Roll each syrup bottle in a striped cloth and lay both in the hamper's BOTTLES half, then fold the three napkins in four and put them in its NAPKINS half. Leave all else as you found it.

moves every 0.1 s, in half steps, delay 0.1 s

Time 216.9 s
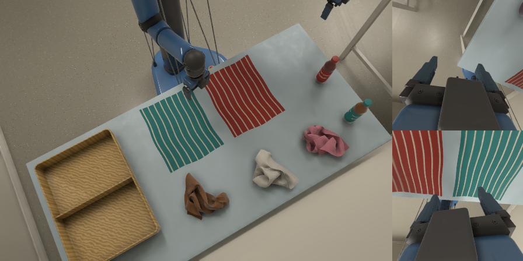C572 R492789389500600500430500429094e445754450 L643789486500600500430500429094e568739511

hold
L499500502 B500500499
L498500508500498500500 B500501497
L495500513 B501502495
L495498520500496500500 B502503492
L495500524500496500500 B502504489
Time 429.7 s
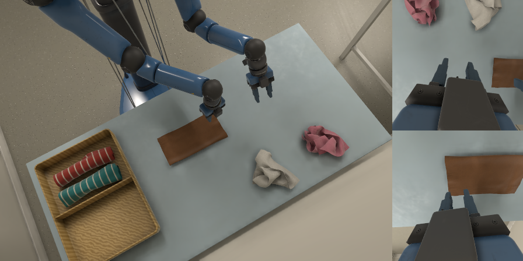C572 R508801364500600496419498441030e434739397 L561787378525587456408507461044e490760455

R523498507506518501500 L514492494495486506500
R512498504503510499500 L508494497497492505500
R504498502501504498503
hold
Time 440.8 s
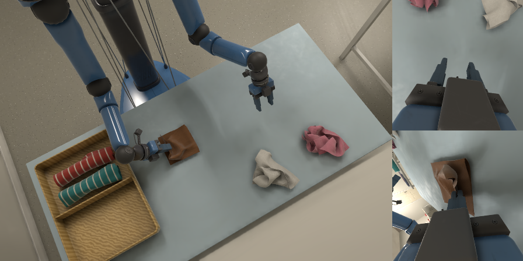C572 R460825336566569531438573471003e389780391 L565807377524586456412500452049e493780453

hold
R502498501500500500515
R504496502
R504494502
R504494502
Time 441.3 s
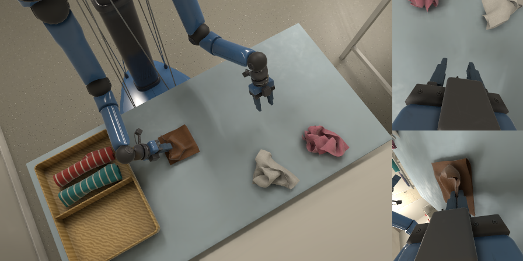C572 R460825337566569531438573471014e389780391 L565807377524586456412500452049e493780453

hold
R502496501
R494496499
R485498495
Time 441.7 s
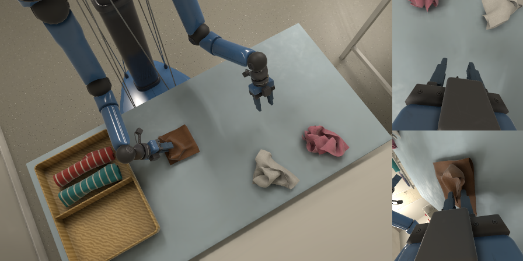C572 R460824337566569531438573471018e389780391 L565807377524586456412500452049e493780453

R477500488
R473498487
R471498486
R471498486
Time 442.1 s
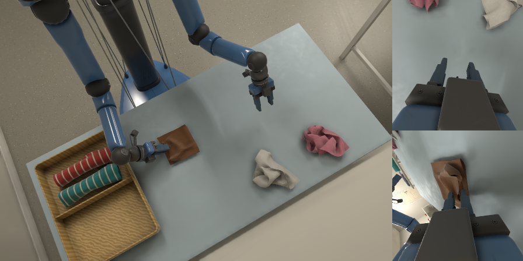C572 R455824334566569531438573471018e387780390 L565807377524586456412500452049e493780453

R477498488
R483498494500500500503
R489496495496500507500
R495494497493500514505
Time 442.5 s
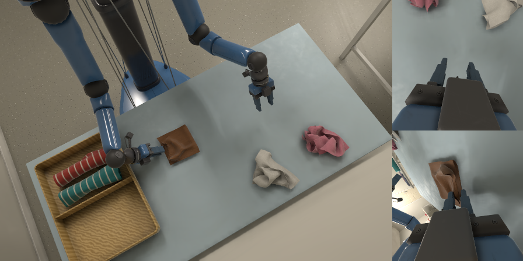C572 R450823332564570531437571470018e386780389 L565807377525586456412500452049e493780453

R497490501490500520500
R499488502489500526500
R500486500488500528500
R498484499486500529505
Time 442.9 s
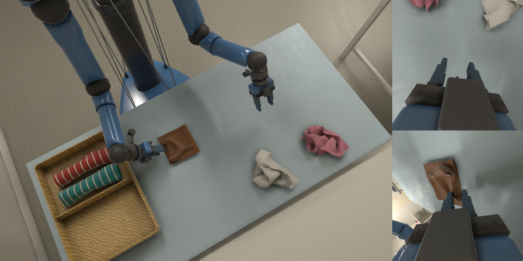C572 R450821332553581525427558465023e388780391 L565807377525586456412500452049e493780453

R496484498486500529500
R496482500487500529500
R497484501488500528500
R497486501487500525504
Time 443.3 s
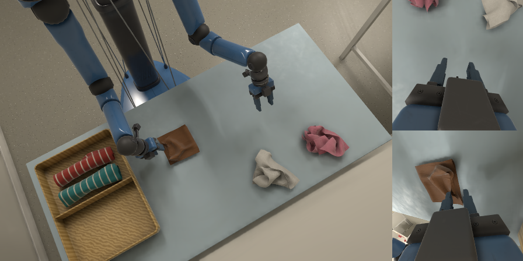C572 R449818332534593516416537460028e392779391 L565807377525586456412500452049e493780453

R498488499489500521500
R498490499493500519500
R498494499495500511500
hold
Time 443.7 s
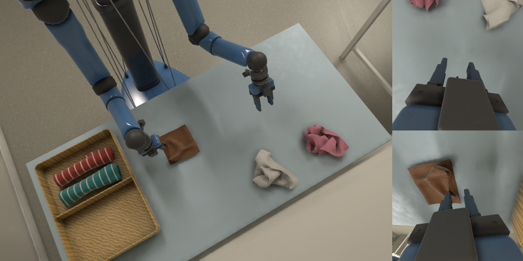C572 R449815331519598509412521458032e395779391 L565807377524586456412500452049e493780453

hold
hold
R514500507497498505500
R533502514495498511500
R549500523492496516500
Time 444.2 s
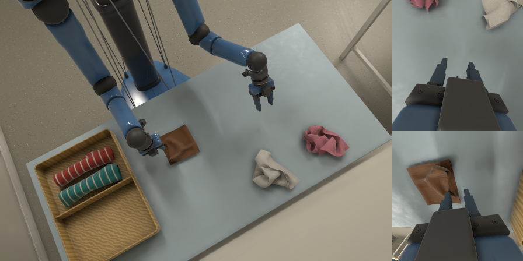C572 R450815332517598508411519457032e396778391 L565807377525586456412500452049e493780453

R560500528491496518503
R568500530490496520500
R570500531490496520500
R565498531492496516500
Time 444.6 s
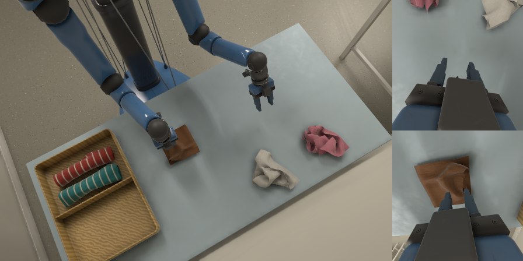C572 R463816338503600501411504454032e405776392 L565807377525586456412500452049e493780453

R562500529494498513500
R553512524
R545524522
R536532518
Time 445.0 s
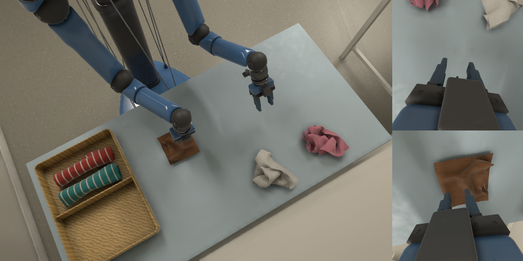C572 R476817344493600496412493453035e416771392 L565807377525586456412500452049e493780453

R529534514
R516530508
R505522503500498500500
R500516500
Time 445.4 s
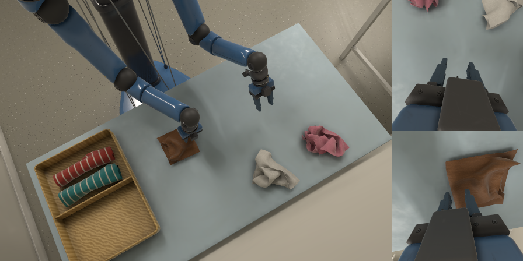C572 R482825347494600497412493453035e419770393 L565807377524586456412500452049e493780453

R498516499
R497516501
R498512499
R500510500
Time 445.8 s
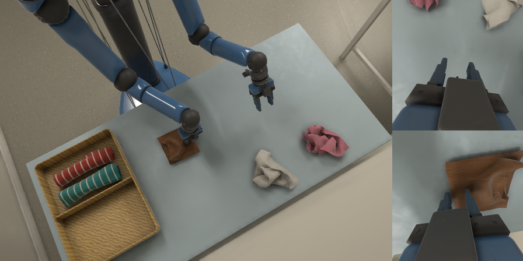C572 R482828347493600496412493452035e419770393 L565807377524586456412500452049e493780453

R500506500
hold
R500504500
hold
hold
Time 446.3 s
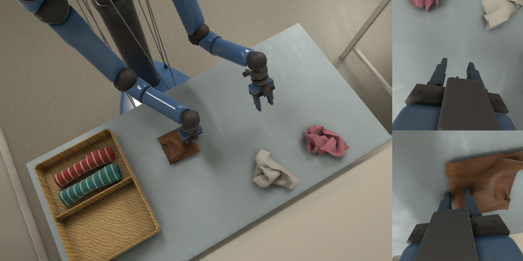C572 R482829347494600497412493452035e419770393 L565807377525586456412500452049e493780453

R500504500500500500494
hold
hold
hold
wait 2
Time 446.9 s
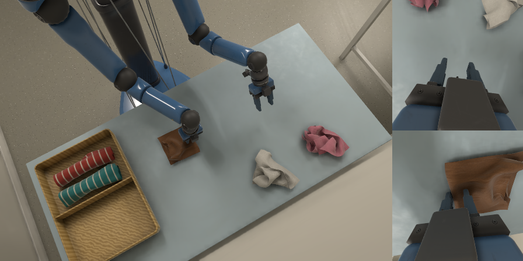C572 R483829347494600497412493452029e419770393 L565807377524586456412500452049e493780453

R496502500499500502490
R496502498499500502490
R496502498500500500496
R495502497
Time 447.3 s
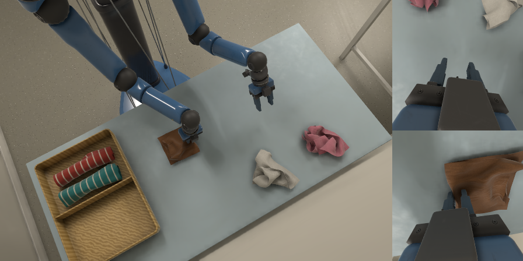C572 R482829347493600496412493452020e419770393 L565807377524586456412500452049e493780453

R492502498500500500490
R494502499500500500490
R495502497500500500490
R495502497
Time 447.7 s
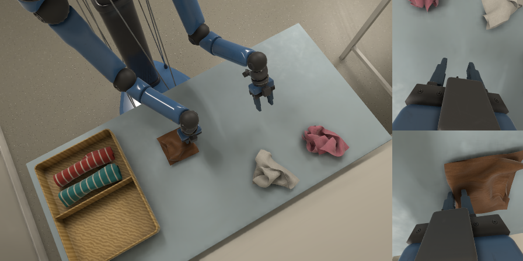C572 R481829346494600496412493452012e418770393 L565807377525586456412500452049e493780453

R494504499500500500494
R494504499500500500495
R494502499
R495502497
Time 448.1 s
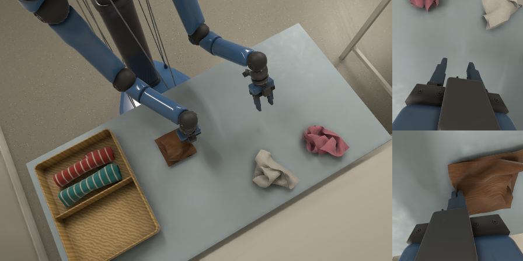C572 R480829346494600496412493452002e418771393 L565807377524586456412500452049e493780453

R495502497
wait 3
R500502500500500500506
hold
R497502501500500500510
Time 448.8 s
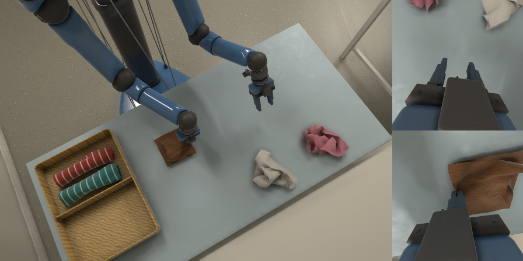C572 R480829345494600496412493452002e417771393 L565807377524586456412500452049e493780453

R494502499
R492502498500500500506
R492502498
R492502498502500501506
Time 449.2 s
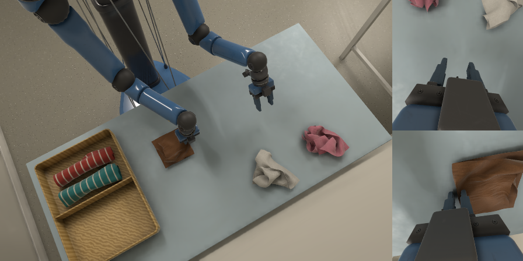C572 R479829345494600496412493452018e417771393 L565807377524586456412500452049e493780453

R492502498
R494502499499500502506
R492502498
R493502501500500500506
